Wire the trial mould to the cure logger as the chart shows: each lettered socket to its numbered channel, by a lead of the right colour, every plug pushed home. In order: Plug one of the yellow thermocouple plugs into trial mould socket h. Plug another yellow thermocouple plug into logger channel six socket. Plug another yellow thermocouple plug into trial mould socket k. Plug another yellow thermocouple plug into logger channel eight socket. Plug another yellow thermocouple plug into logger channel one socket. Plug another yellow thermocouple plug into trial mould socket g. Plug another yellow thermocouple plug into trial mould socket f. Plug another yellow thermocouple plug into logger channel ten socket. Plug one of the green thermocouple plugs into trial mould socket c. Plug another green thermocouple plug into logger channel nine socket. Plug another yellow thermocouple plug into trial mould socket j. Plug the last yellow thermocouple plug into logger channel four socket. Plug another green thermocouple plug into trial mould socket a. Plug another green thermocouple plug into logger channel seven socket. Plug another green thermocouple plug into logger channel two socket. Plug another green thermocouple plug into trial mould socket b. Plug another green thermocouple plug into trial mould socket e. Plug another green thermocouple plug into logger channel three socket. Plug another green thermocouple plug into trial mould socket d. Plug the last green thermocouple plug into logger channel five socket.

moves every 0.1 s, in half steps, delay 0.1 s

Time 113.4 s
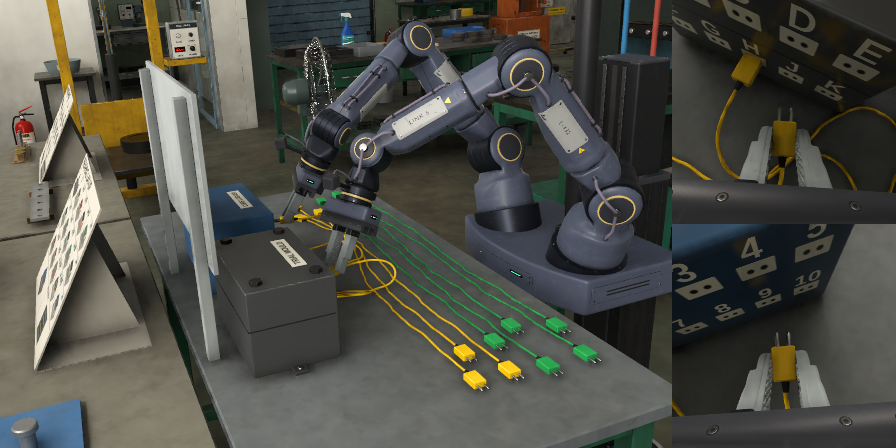C520 R465630628450587494487500599021e544542680 L491631557463587467434500575021e582543569

R497512463498470499500 L477512510499538502500
R492516465498476499500 L479512505501534503500
R483518472e468528494 L482512502502524501500
R480520480500496500500 L485510499500516500500
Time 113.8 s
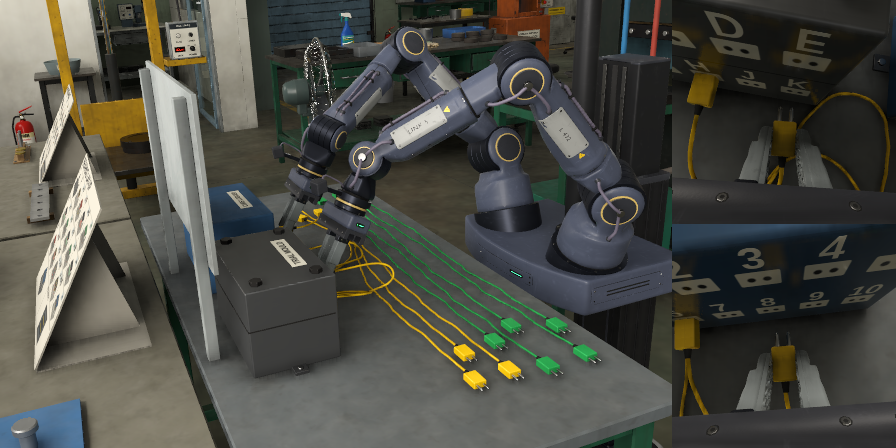C520 R464633620454587483465500594021e539546681 L486634560455586478457500590021e580545564

R486514491 L493506497
hold
hold
R502498501
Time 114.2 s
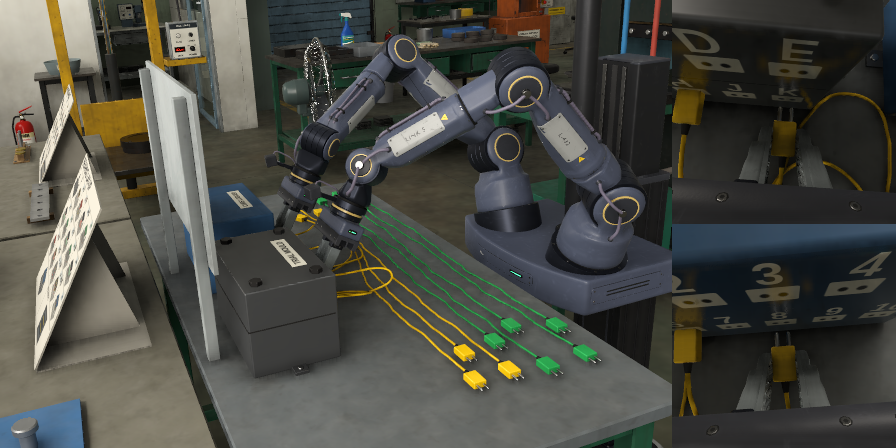C520 R461636617454587482463500593021e536549679 L483636559453587482464500593021e579547561

hold
R499498497501500503500 L498498499
R495496496 L494498500501500498500
R493496495 L492498499
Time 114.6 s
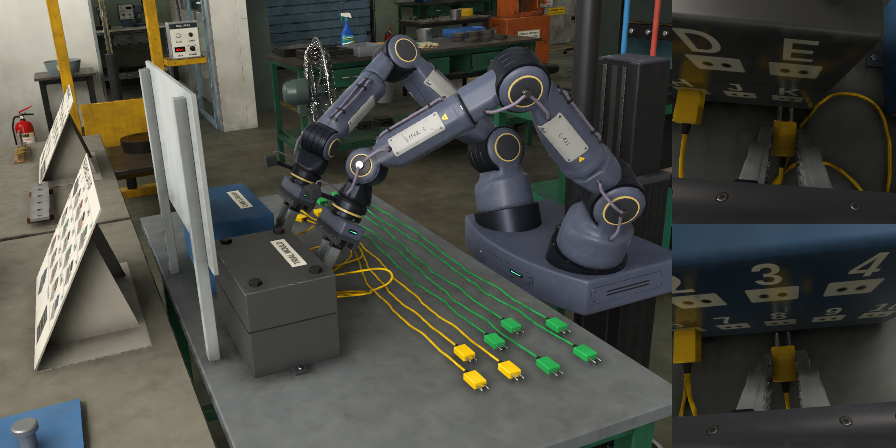C520 R460636617453586482463499593021e535550679 L483636559454587481463500593021e578548561

R491498496 L491498496
R489498496 L489498494
R487498495 L489498494
R493498495
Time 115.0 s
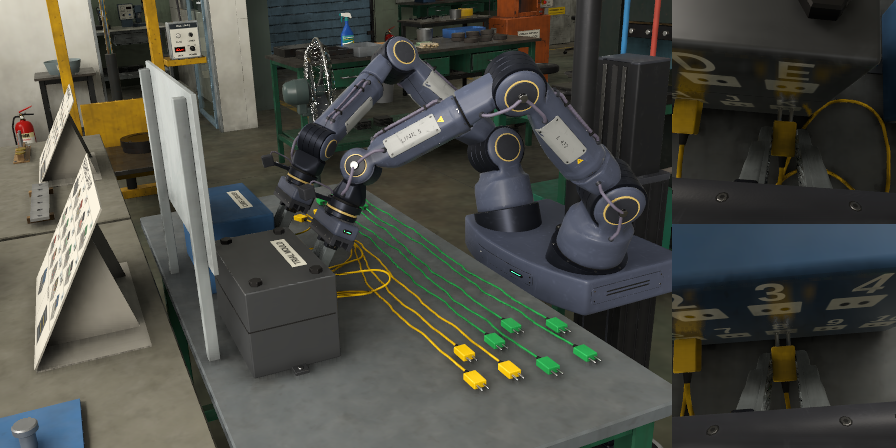C520 R458636616453587482463499593021e534551678 L480636558454587482463500593021e577549561

L496498499
hold
hold
R491496496 L491498496
R483496494 L483498494
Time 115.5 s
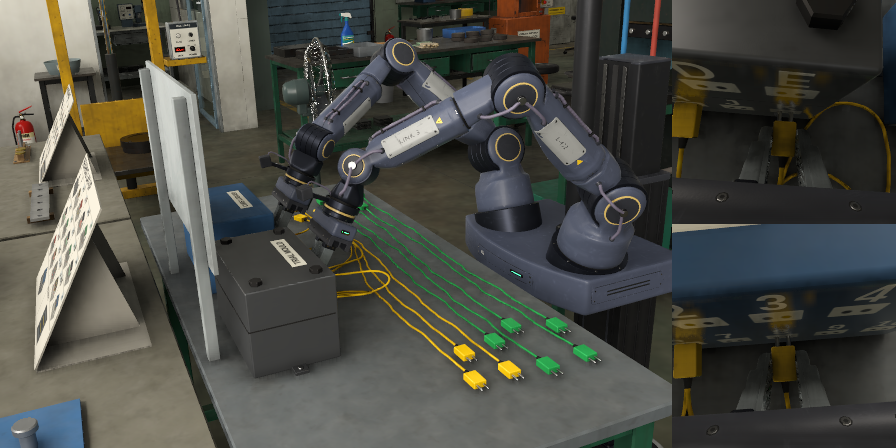C520 R457636616454587482463499593021e533552677 L480636558455587482463500593021e576550561

R478496491 L478498491
R478498491 L478498491
R480498490 L479498492500502504500
hold
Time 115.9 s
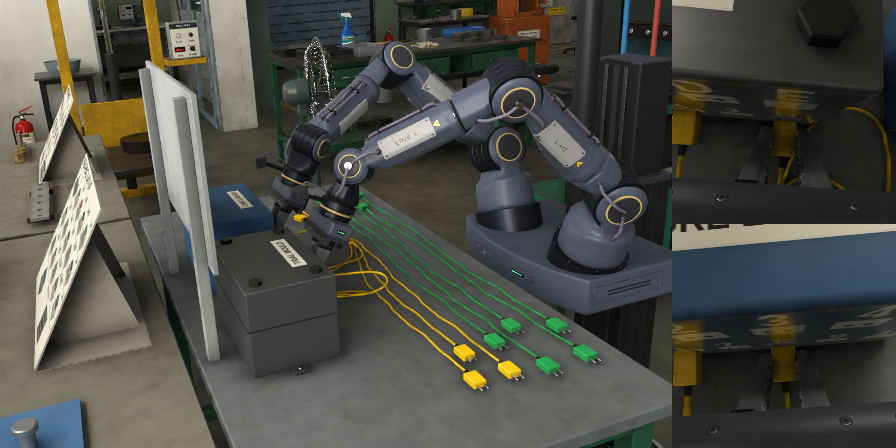C520 R455636615454587483463499593021e532554676 L478636557456588482463500593021e574552560

R496496499 L496498499
R504498501 L504498501
R506496502
L504498501
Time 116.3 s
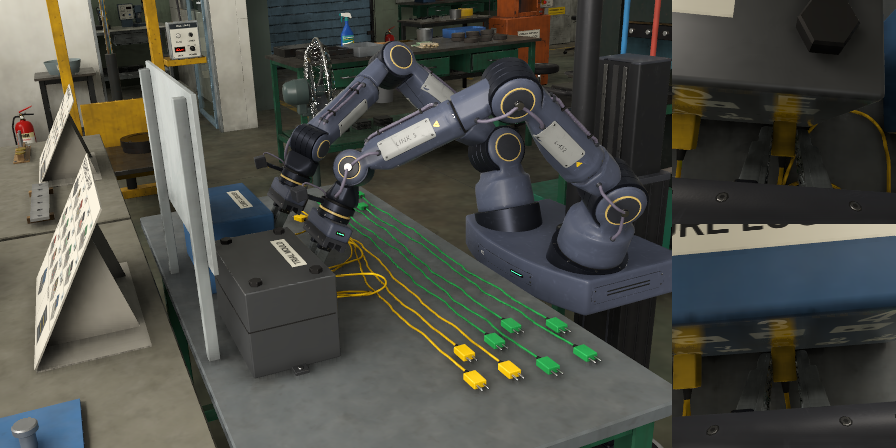C520 R455636615453587482463499593021e532552677 L478636557454587483464500593021e575551560

hold
hold
R504496500500500500510 L504498501500500500510
R504496500500500500508 L504498501500500500508
hold
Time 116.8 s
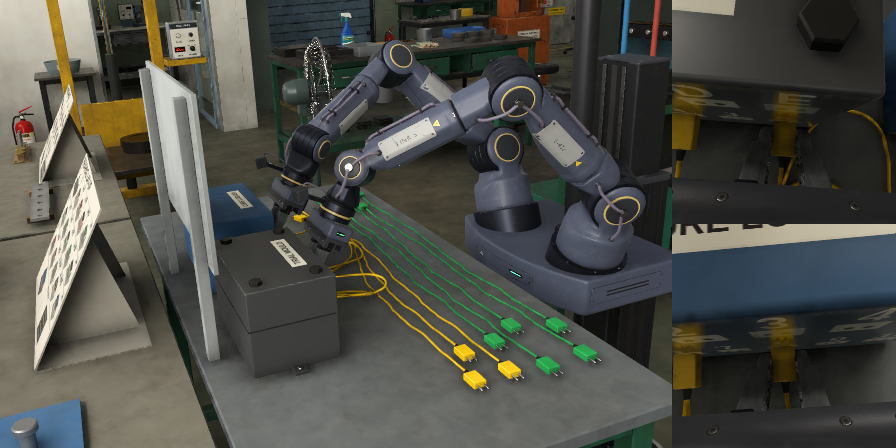C520 R455636615453587482463499593021e533552677 L478636557454587482464500593021e576550560

hold
R502498501
hold
R506496502 L506490500
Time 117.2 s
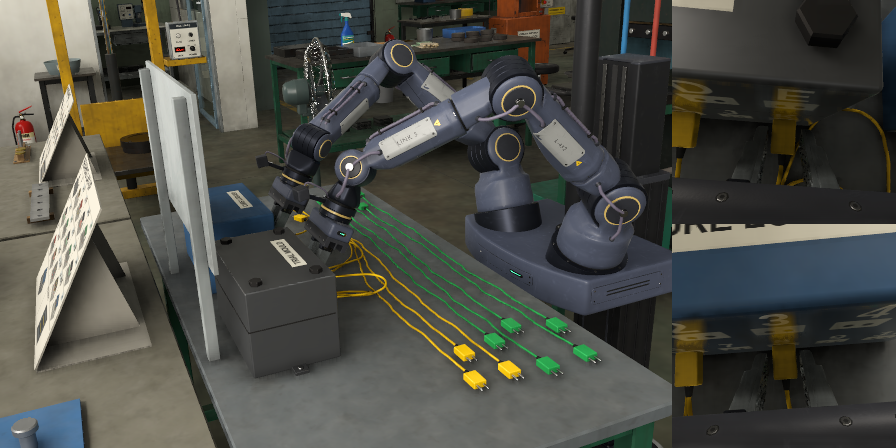C520 R456636615453587482463499593029e533552677 L478636558454587483464500593029e576550560

R515488506 L516472502
R522480510499506502500 L529460496500494500500
R523478513499516502500 L538462484500484500500
R521480517500524500500 L540470473500474500500
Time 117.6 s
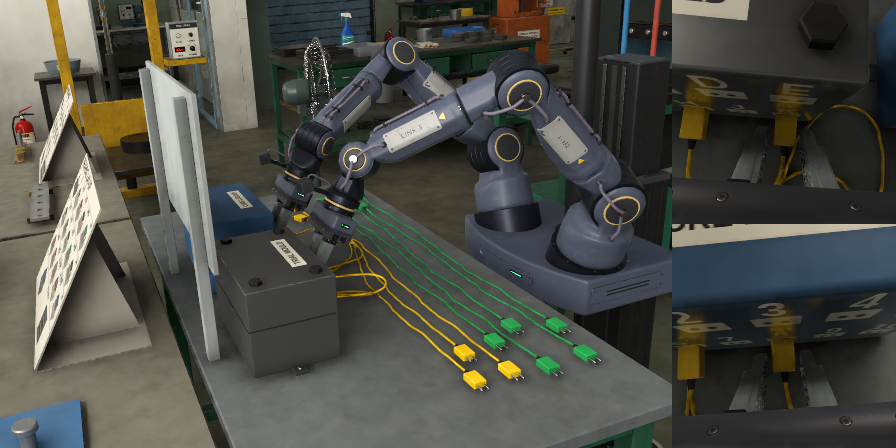C520 R458634616453586483465500594029e535550678 L481631557454587482463500593029e579547560

R522480521501528498500 L540478468500466500500
R522478527500530500500 L543482461498462499500
R522480532500530500500 L546486453498462499500
R522482538500528500500 L549488444500462500500
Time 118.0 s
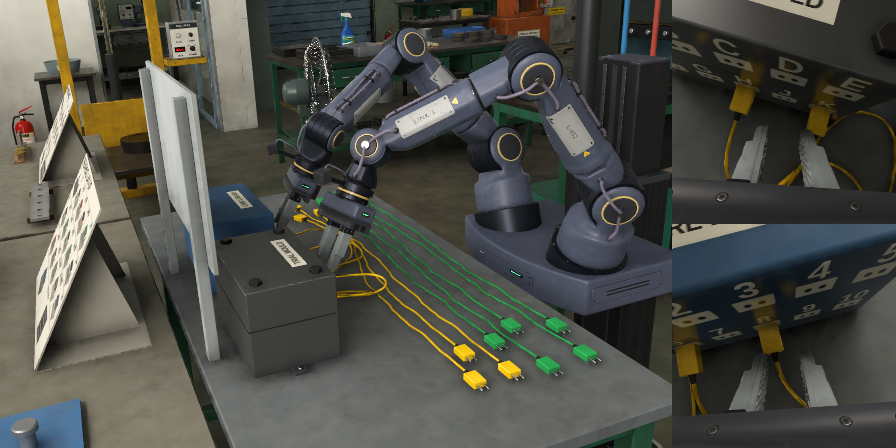C520 R462630621450586492484500599029e541545676 L490626551460587472442500582029e584542563

R522484545500530500500 L556492436500460500500e522488493
R519486552500530500500 L560492431500460500500
R515490555500530500500 L565496424500462500500
R514492563500530500500 L568498417498462499500
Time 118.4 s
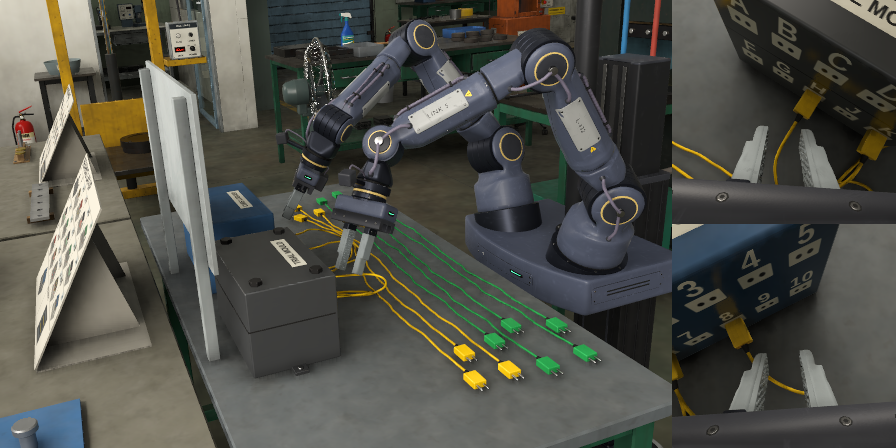C520 R466626631450586504508500600029e547540678 L502624536470587460419500559029e591538562

R513494567500530500500 L569502413498462499500
R512498571500530500500 L570506411500460500500
R510504574500530500500 L572508407500460500500
R509508578501530498500e506500519 L572510407500462500500
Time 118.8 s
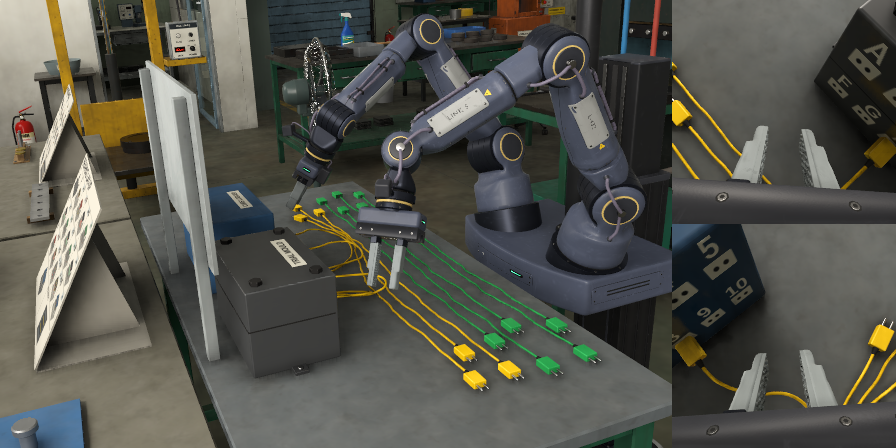C520 R468626644451586513527501596029e550538680 L515625519481587454407500538029e594537560

R505510577501530498500e502502518 L570514411500464500500
R504514574502530501500e499502513 L569518413498462499500
R504518574502530501500 L568520412498462499500
R504524568500530500500 L563524419500462500500
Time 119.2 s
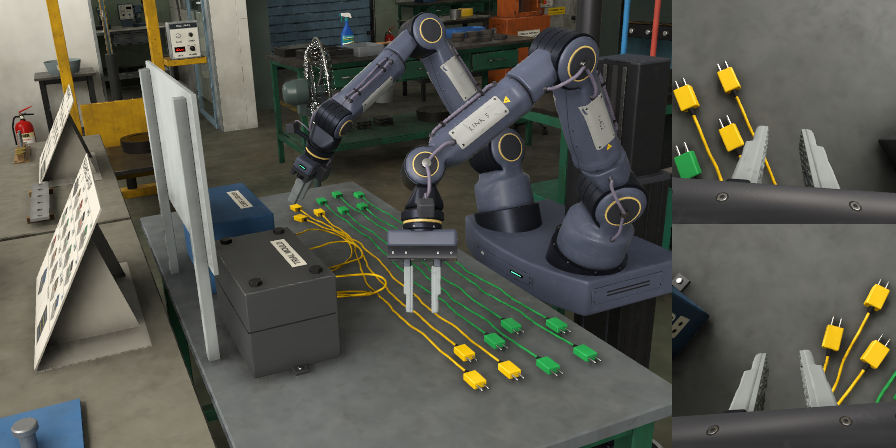C520 R469629662456586525550500587029e551538684 L531629498496587450400500507029e595539554

R504528562500530500500 L557526428500460500500
R503530548500528500500 L550530442500460500500
R503530537500526500500 L538530457500464500500
R502526522500522500500 L525528473498470499500
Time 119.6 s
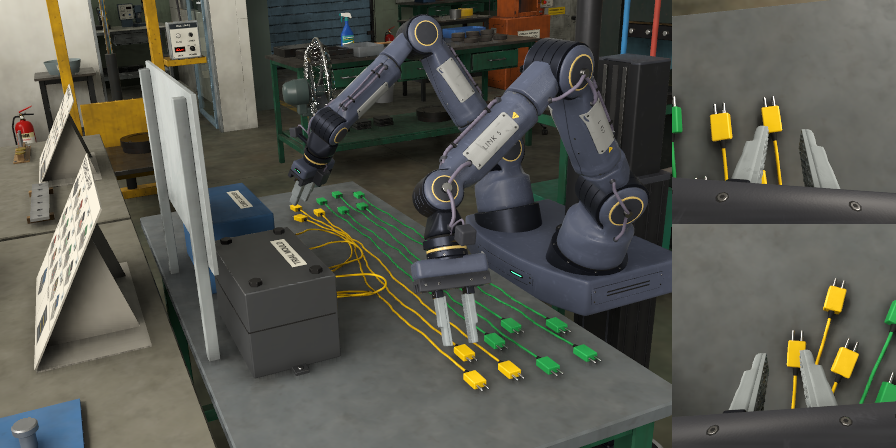C520 R470634673462586533565500576029e549539684 L541634485509587451402500482029e592542551

R504522512500516500500 L516522487498476499500
R502514505500510500500 L507512494500484500500
L504504500
R502500501
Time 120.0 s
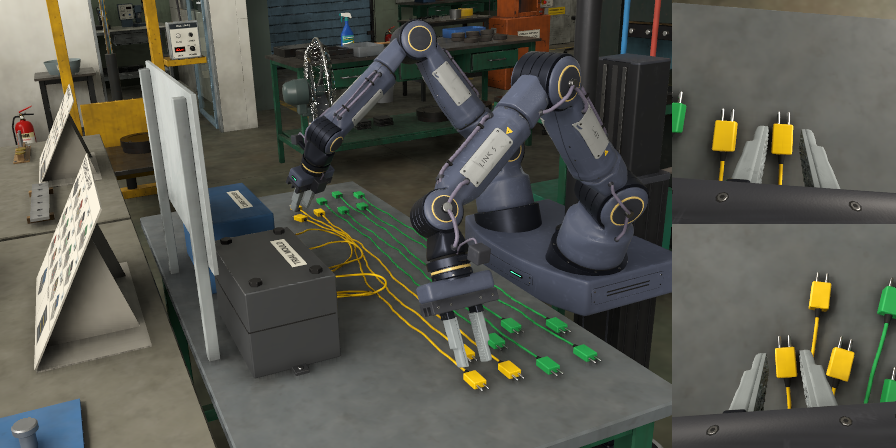C520 R470639676467587537574500567029e546541682 L545639480518587454407500464029e587547549

hold
hold
R502506501500498500500 L500506500
R502516501499496502500 L500514500
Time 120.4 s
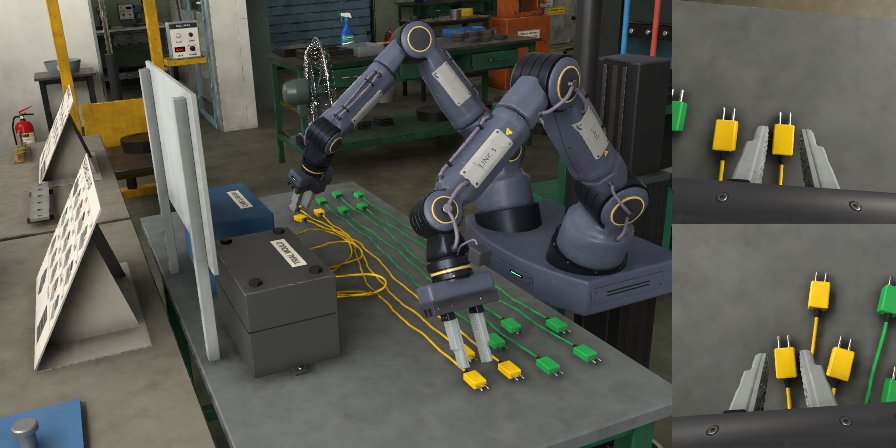C520 R470640676466587537574500567029e546541682 L545640481518587454407500464029e587547549

R502522501 L502522501
R504524501 L502524501497500501500
R502520501 L502520501
R502516501 L502514501500500500500
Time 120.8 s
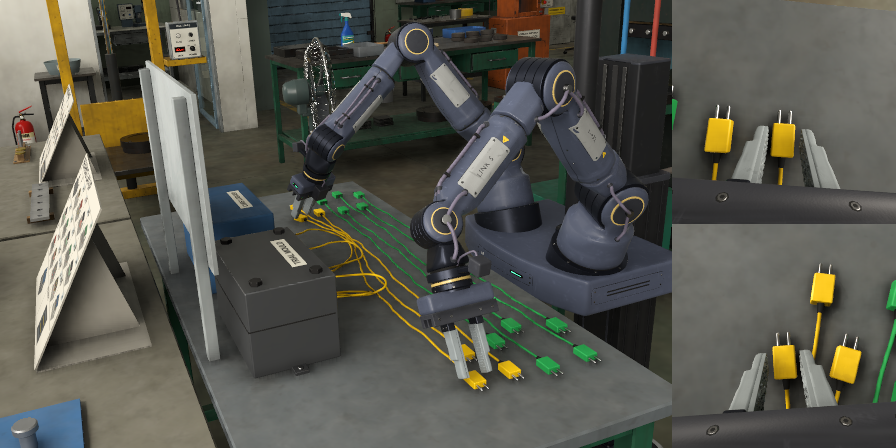C520 R470645676465586537573500568029e544543681 L545645480518586453407500464029e584549548

R502508501 L502508501
hold
hold
hold
hold
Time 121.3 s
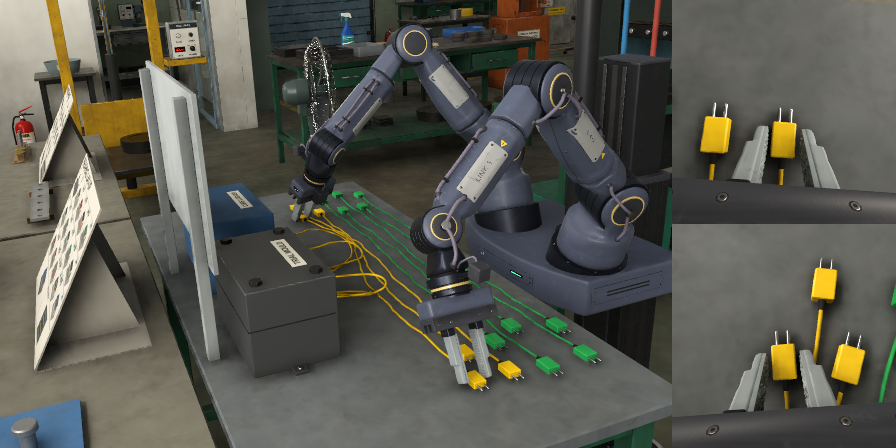C520 R470646676465586537573501568029e543543681 L545646480518586453407500464029e584549548

R502498501500500500471 L502498501500500500471
hold
hold
hold
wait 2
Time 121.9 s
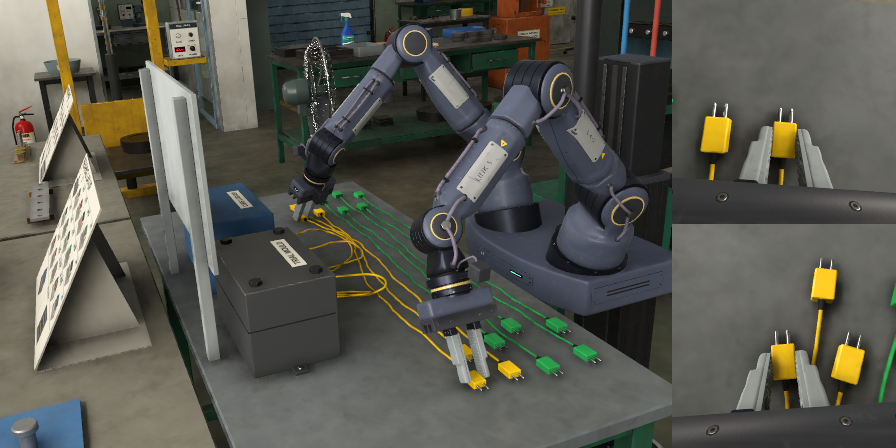C520 R470646676465586537573500568021e543543681 L545646480518586453407500464021e584549548

R502496501 L501496503
R501486498 L499482504500502500500
R503472493500496500500 L495468507500508500500
R505462482500488500500 L490462515499518502500
R505456470500478500500 L485462522500530500500
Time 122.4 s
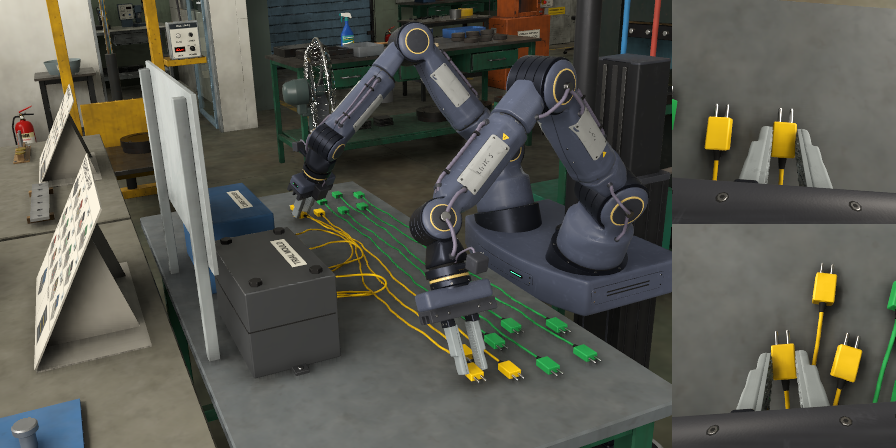C520 R470641674464586535570500571021e546541682 L544641482515586452405500470021e587546550

R506454455500472500500 L476466529500536500500
R508452441500470500500 L468468539500538500500
R508454428500470500500 L463470546500538500500
R508454422500470500500 L462474550500540500500e526482505
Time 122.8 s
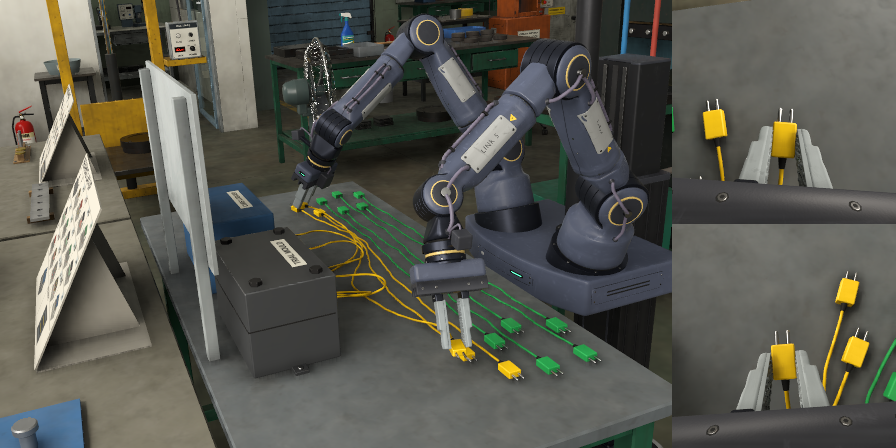C520 R471633664458586528556500583021e550538683 L538635489503586450400500494021e592542552

R512460419500470500500 L460480553500538500500
R511462414500470500500 L458482555500538500500
R511466414500470500500 L455486556500538500500
R510468412500470500500 L455488558502540501500
